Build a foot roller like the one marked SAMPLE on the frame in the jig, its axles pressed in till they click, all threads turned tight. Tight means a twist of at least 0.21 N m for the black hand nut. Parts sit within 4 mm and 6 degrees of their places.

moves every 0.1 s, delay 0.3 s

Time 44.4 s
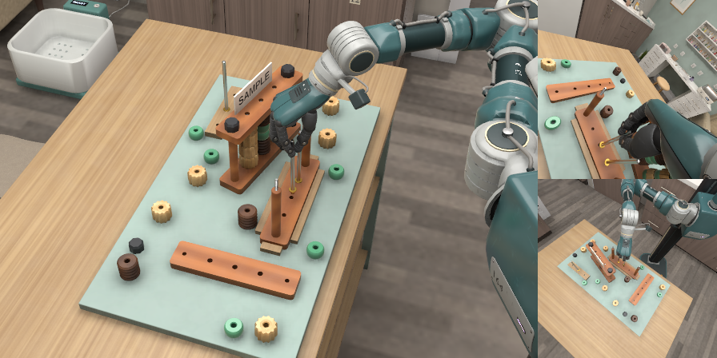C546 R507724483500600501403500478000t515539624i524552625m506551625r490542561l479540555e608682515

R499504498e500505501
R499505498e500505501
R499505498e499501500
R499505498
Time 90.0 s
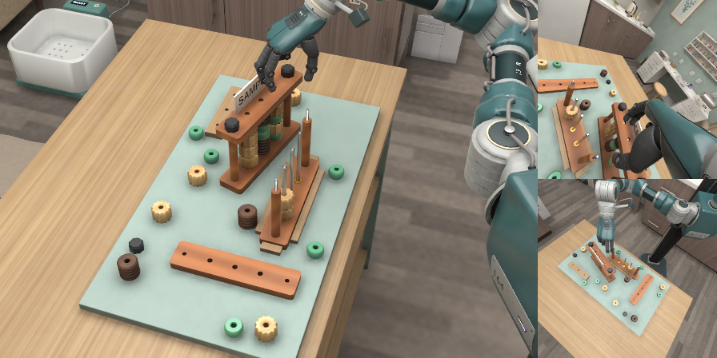C546 R506702509499600500405499469058t515510624i524584626m506584626r490541566l479539560e605681516

R505514553501502500500
R504521550
R504529545501502500500
R503536539501502500500
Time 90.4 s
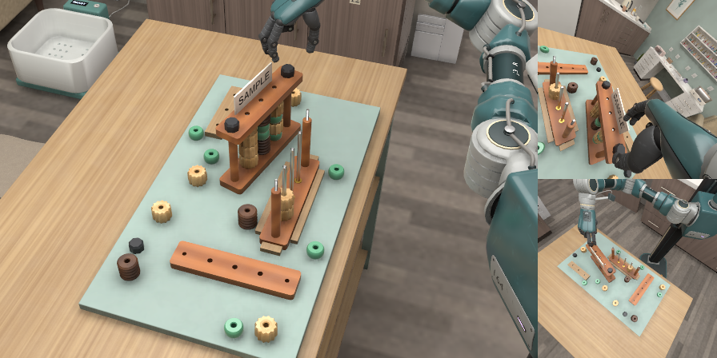C546 R508704532499600500404499472058t515510624i524584626m506584626r490541566l479539560e603682516

R503542532501502500500
R502548525501502500500
R502549518
R501547511500502500500
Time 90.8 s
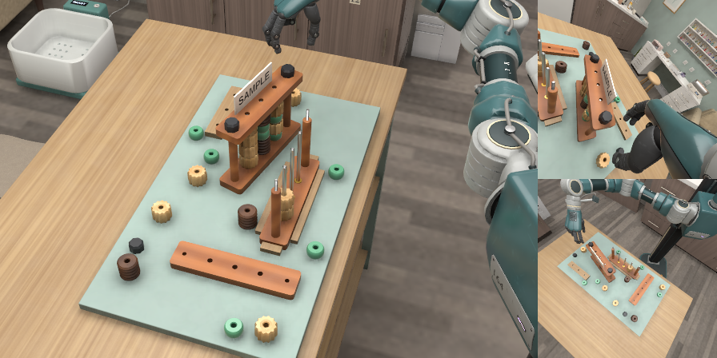C546 R510715552499600500403499474058t515510624i524584626m506584626r490541566l479539560e599683517

R500541505
R500533501
R501522500
R501510499501501500500
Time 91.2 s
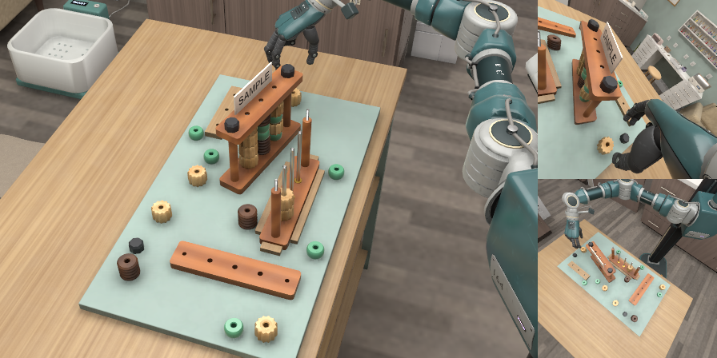C546 R510735560500600500403500476058t515510624i524584626m506584626r490541566l479539560e596686517

hold
hold
hold
hold
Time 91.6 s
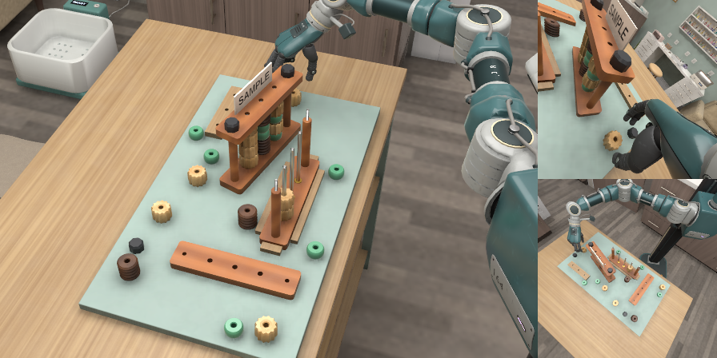C546 R510746561500600500403500477058t515510624i524584626m506584626r490541566l479539560e596688518

R501509499t500506500i500496500m500495500
R501518499500499500500
R500521499t500506500i500496500m500495500
R500518498t500504500i500495500m500494500
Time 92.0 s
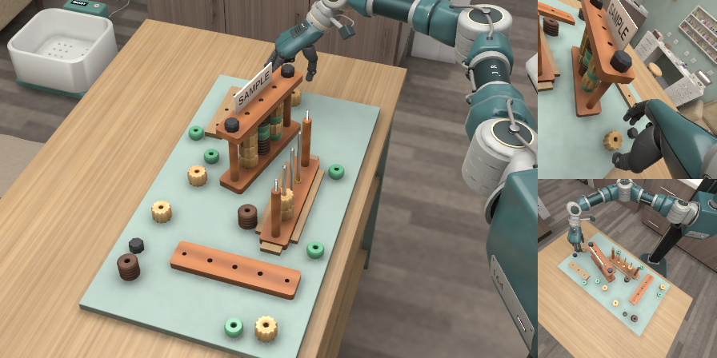C546 R510746561500600500403500477058t515510624i524584626m506584626r490541566l479539560e596688518

R500514498t500504500i500494500m500494500
R500511498i500494500m500494500
R500506499t500504500i500494500m500494500
Rt500504500i500493500m500494500
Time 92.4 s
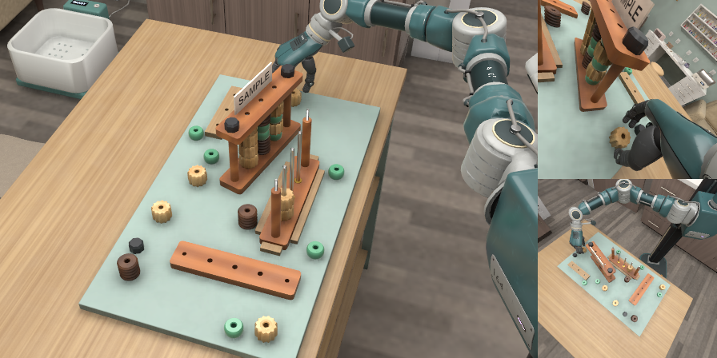C546 R510754561500600500403500476045t515517625i524577626m506576626r490541566l479539560e594690518

Rt500504500i500493500m500494500
Rt500500499i500498499m500499499
Rt500506499i499498499m500498499l500500499
R500498498t501511498i499496499m500497498r500500497l500500498
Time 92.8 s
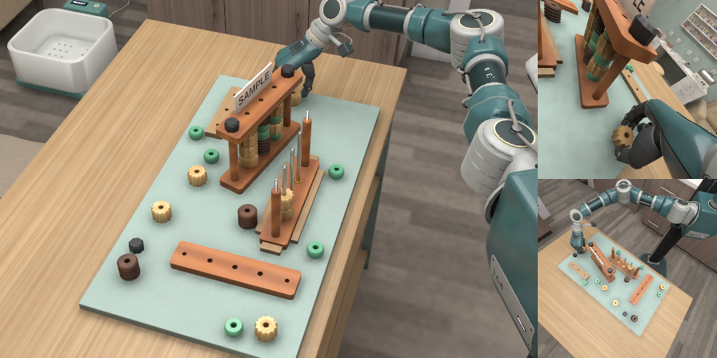C546 R510757561500600500403500476034t515520625i524570626m506570626r490541566l479539560e594691518

R500490498t501514498i499494499m500495498l501500497
R501480498t501512498r500500497
R501471498t501512498m500494499r500500497l501501497
R501464497i499493499
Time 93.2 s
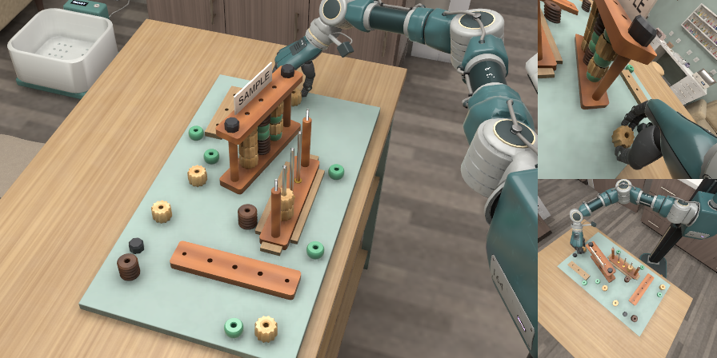C546 R510756561500600500403500476033t515521624i524569626m506569625r490541564l479539559e594690518

R500456495m500494498r500500497l500500498
R500450493500501500500r500500497l500500498
R499447488
R499447484r500501497l500501498
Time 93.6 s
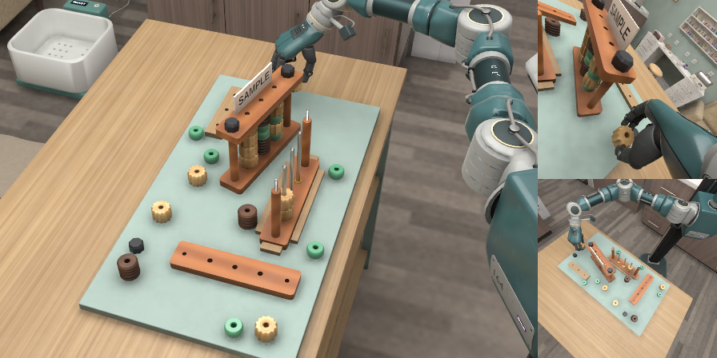C546 R510744561500600500403500477032t515521624i524569626m506569626r490540561l479540555e596688518

R499448479e501495500
R498451474
R497457465r499501499l500501499
R497465457
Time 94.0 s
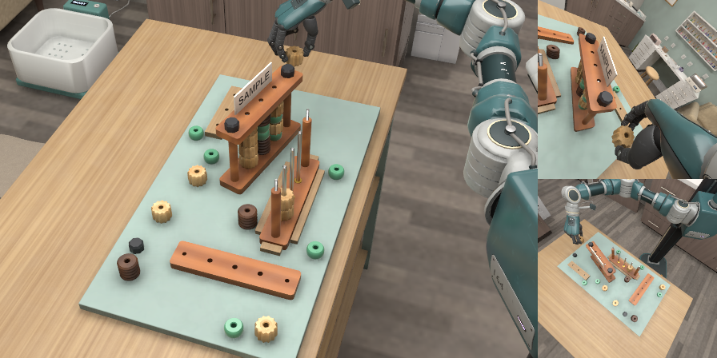C546 R510722556500600501403500478032t515521624i524569626m506569625r490541558l479540553e599684517

R496475451500501500500
R496485447
R495496445
R495503444499500500500
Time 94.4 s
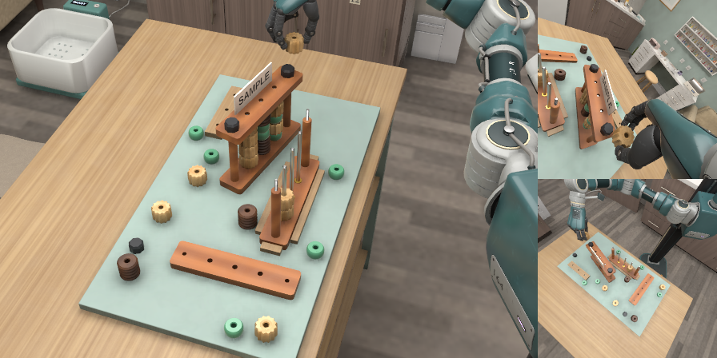C546 R509705541500600501402500478032t515521624i524569626m506568625r490542556l478541552e602681516

R495509444
R496511444
R496513445499501500500e500501500
R496513445
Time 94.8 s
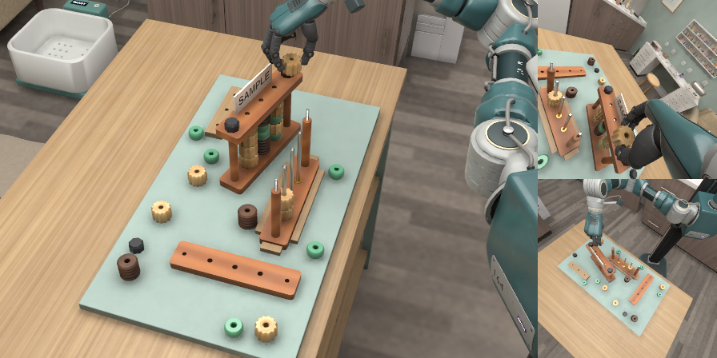C546 R507704519500600501402500479032t515521624i524569626m506568625r490542556l478541552e607680515

R495513445
R496514445500500500500
R496512449
R497510455
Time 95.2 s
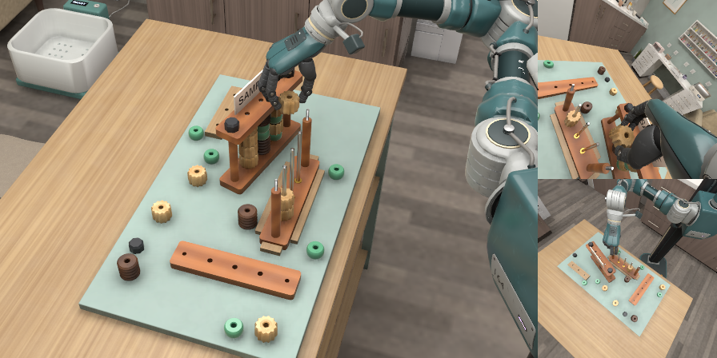C546 R505709496499600500402499480032t515521624i524569626m506568625r490542556l478541552e608679515

R497508463e484503504
R498507471
R499504483
hold
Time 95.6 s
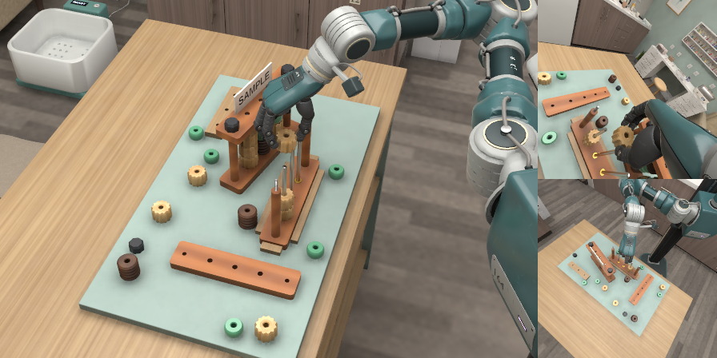C546 R503714477499600501402499480032t515521624i524569626m506568625r490542556l478541552e602677516

hold
hold
hold
R500501500500501500500
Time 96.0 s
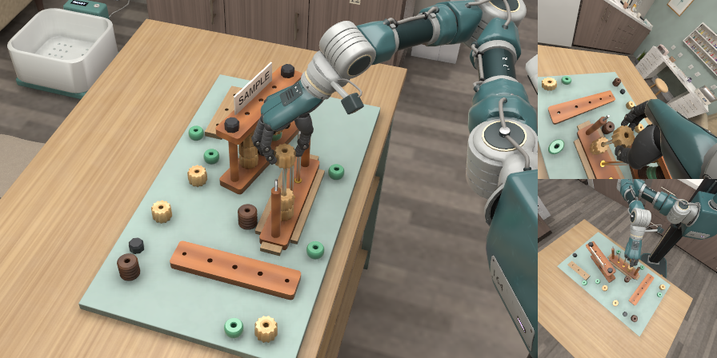C546 R503716471499600501402499480032t515521624i524569626m506568625r490542556l478541552e597678517

R500503500
R500504499
R500504499
R500505499
R501505499
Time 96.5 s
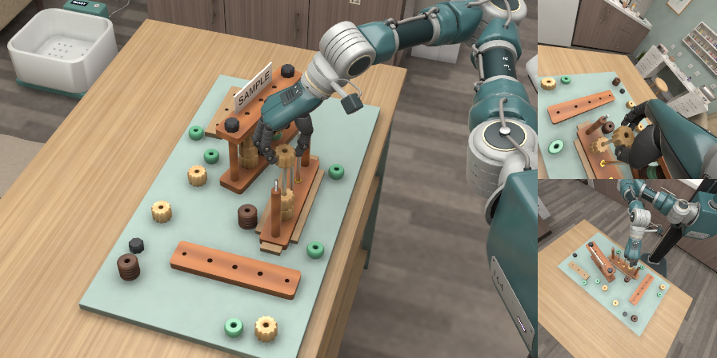C546 R503716471499600500402499481032t515521624i524569626m506568625r490542556l478541552e598678517

R501505499
R501504499
R500504499
R500504499
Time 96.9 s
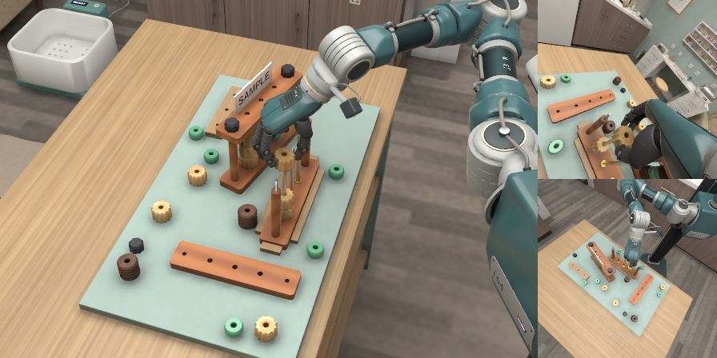C546 R503719471499600500402499481032t515521624i524569626m506568625r490542556l478541552e598678517

Rt500512498m500495499r500501499l500501499
hold
hold
R501512499
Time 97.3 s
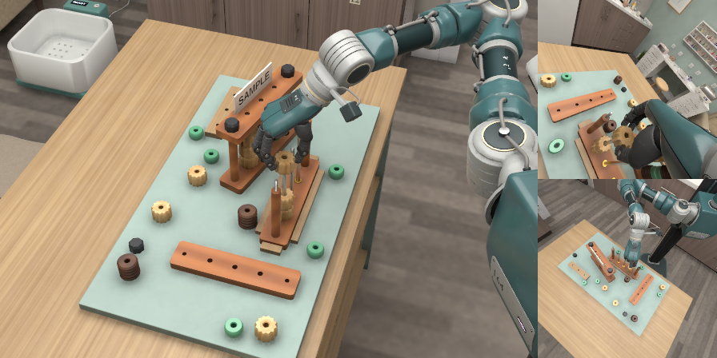C546 R503720471499600500402499481032t516521624i524569626m506568625r490542556l478541552e598678517

R500525499
R500531499
R500528499
R501523499
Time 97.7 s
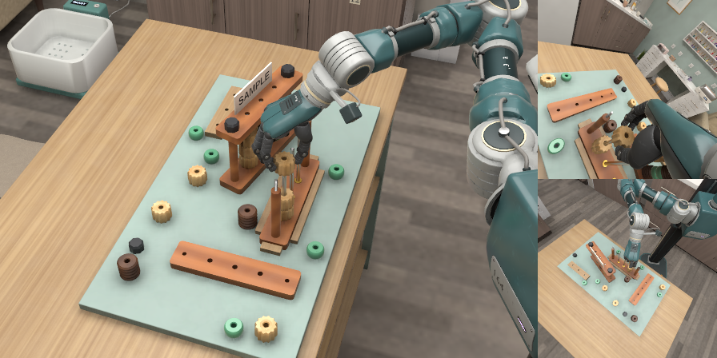C546 R503722471499600500402499481032t515521624i524569626m506569626r490543555l478542551e598677517

R501517499
R500510499
R500503499
hold
